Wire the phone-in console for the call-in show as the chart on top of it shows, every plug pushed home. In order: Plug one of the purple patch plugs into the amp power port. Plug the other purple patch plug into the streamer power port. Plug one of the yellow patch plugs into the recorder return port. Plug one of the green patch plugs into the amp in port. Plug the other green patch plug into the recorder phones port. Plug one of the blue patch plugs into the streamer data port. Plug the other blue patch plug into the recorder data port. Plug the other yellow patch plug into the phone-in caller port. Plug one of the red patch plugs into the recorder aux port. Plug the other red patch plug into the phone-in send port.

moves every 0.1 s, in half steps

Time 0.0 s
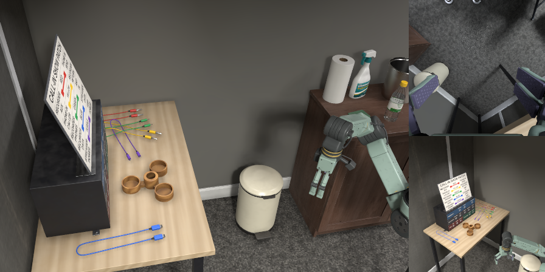C539 R607745495500600500449500414120e663728551

hold
R500496500
R500488500e500488500
R500478500e500476500
R500468500e501466502
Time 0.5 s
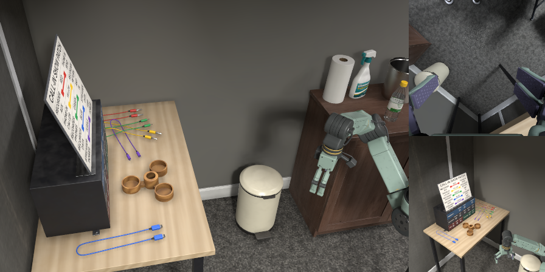C539 R607742496500600500449500414120e663725551

R500460500e500460500
R500448500e499454496
R502448499e499454496
R500452500e499456498
R500458500e500458500
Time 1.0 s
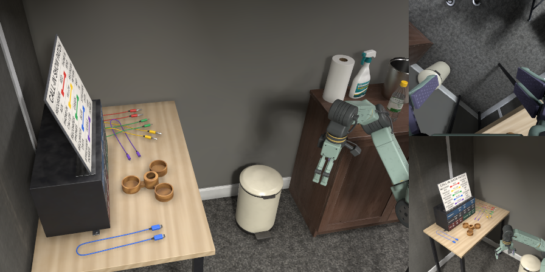C539 R607729496500600500449500414120e663714551

R500458500e500456500
R500458500e500456500
R500456500e500456500
R500456500e500456500
R500456500e500456500
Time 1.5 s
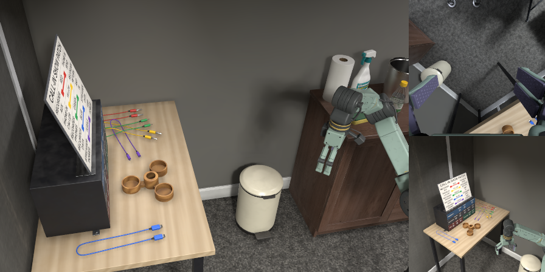C539 R607717496500600500449500414120e663702551

R500458500e500458500
R500460500e500458500
R499458498e500458500
R500458500e500458500
R500458500e500458500
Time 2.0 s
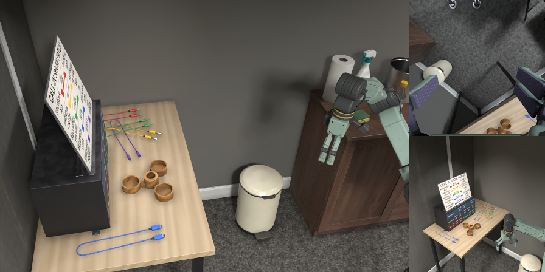C539 R607706495500600500449500414120e663690551

R500460500e500460500
R500462500e500462500
R500462500e500462500
R500466500e501462502
R500472500e500464506
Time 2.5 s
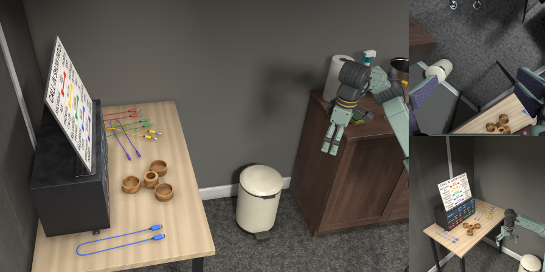C539 R607696495500600500450500414120e663680551

R500484500e500478504
hold
hold
hold
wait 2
B501500500
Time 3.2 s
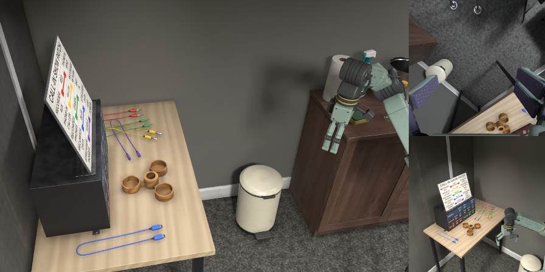C539 R607695495500600500449500414120e663677551

B505501499
B511503497
B518505495
B525507493
B531508492
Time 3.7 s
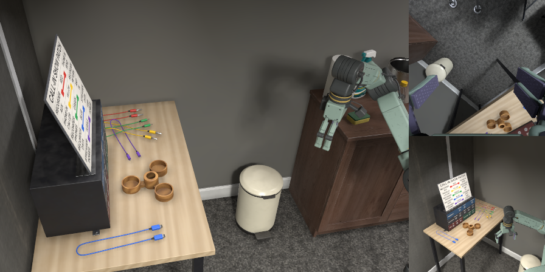C539 R601695499500600500448500414120e658677555

B537510490
B543511489
B547513487
B552514486
R500500500 B558515484
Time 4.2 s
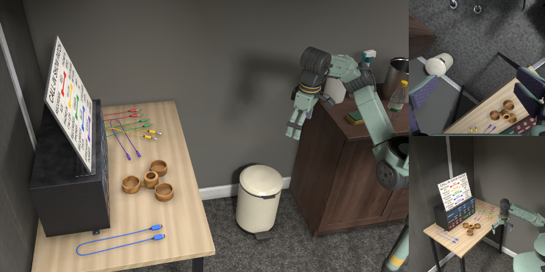C539 R580695512500600500445500417120e639677565

B562515484
B564516483
B567517482
B569518481
B570518481
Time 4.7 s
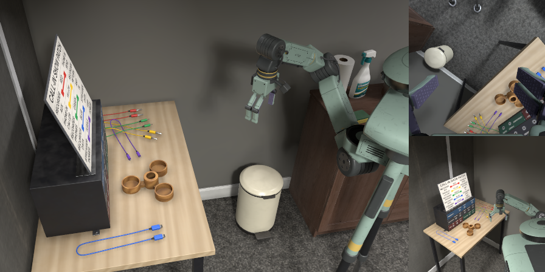C539 R549695534500600500439500421120e611677582

B571518481
B570518481
B571518481
B572518481
B570518482
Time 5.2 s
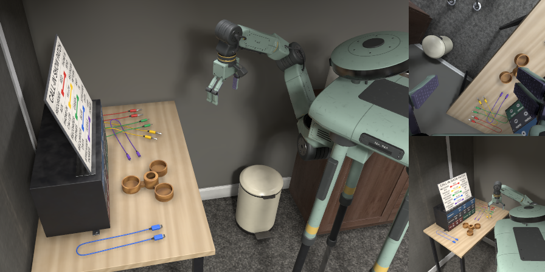C539 R517695559500600500434500425120e583677603

B566517482
B562516483
B560516484
B556515485
B551513486
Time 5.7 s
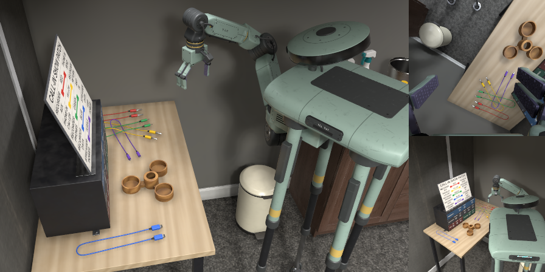C539 R491695583500600500429500429120e559677623

B546512488
B541511489
B536510491
B530508492
B523506494
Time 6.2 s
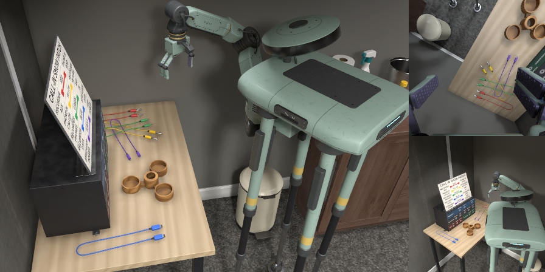C539 R475695599500600500427500432120e545677636

B516504495
B509502497
hold
hold
R493510494500518500460
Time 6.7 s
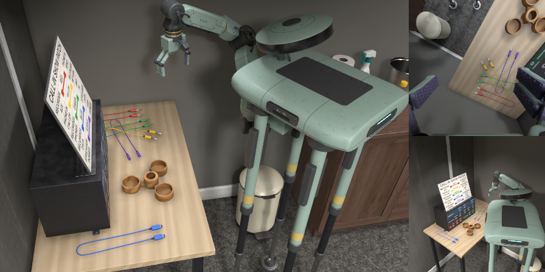C539 R472695602500600500426500433120e542677639

R484526491501538502460
R476542488503558501460e498494494
R470550484503572501460e484500498
R465554482503580501460e476504499
R464556480505584502460e471504498
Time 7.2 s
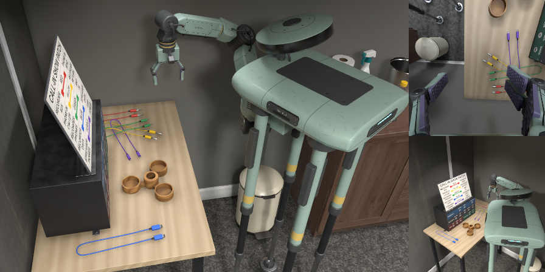C539 R465706599500600502402500481092e540676638

R467556481504584500460e460518503
R467556481503584501460e445540513
R465556482503582501460e439548514
R464558480504584499460e442540506
R466556479504584499500e453524495
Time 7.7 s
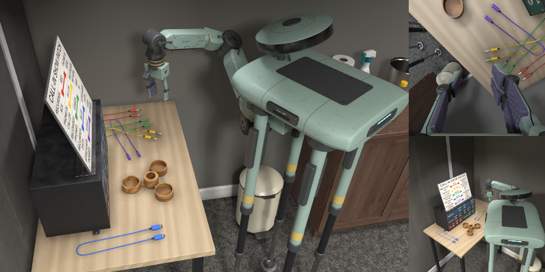C539 R456721594504600505417500555046e526684639

R466558479504586499500e461512490
R464556480502586499500e458520493
R465554482501584497500e462516491
R466558479501586497500e459528495
R466556479501584497500e462530496
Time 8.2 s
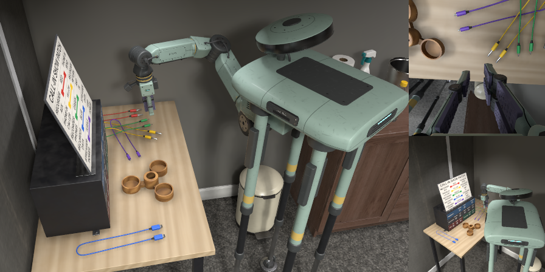C539 R447737588510599502481500598024e514690637

R466556479499584498500e469520493
R464558480499586498500e473526496
R464558480499586498500e469536497
R464556480499584496500e476530499
R466554479497582497500
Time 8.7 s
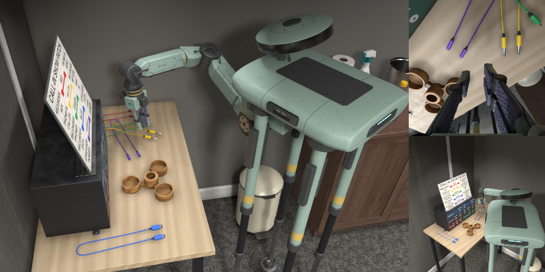C539 R437752583512599493556500583024e506697636

R469548482497574499500
R474542484498562501500
R480532488498548501500
R489516494498526501500
R497504499500508500500
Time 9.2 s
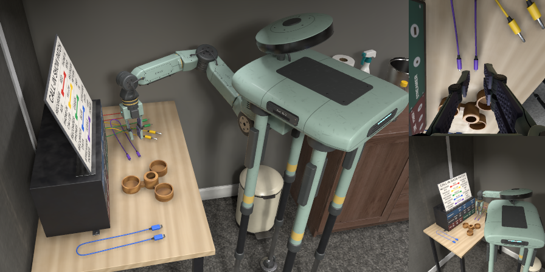C539 R431762579508599486588500547024e504699635

hold
hold
R499526498
R500556496
R502580495
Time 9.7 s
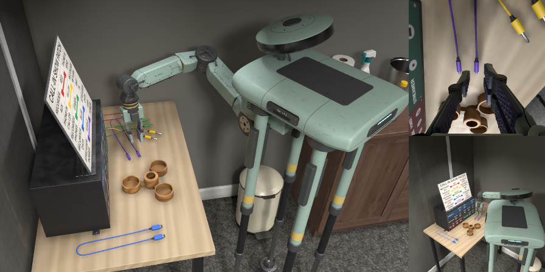C539 R431767579508599486589500546024e503701635

R500584496
R501570497
R500546500
R500522500
hold
